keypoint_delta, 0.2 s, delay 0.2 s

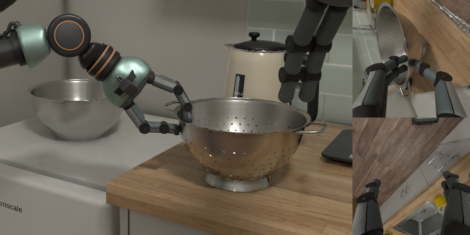R 144 109 445, 0 100 0, -26 0 96, 126, tips 0 -75 146, 12 74 147, -12 74 147. L 8 249 875, 77 63 10, -62 78 -8, 13, tips 0 14 146, 12 -15 146, -12 -15 146. Camera 1271, 1 27 96, 100 -2 0

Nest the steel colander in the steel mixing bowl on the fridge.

R500500500 L500500500503496500497504500t500502500i500508501m500508501
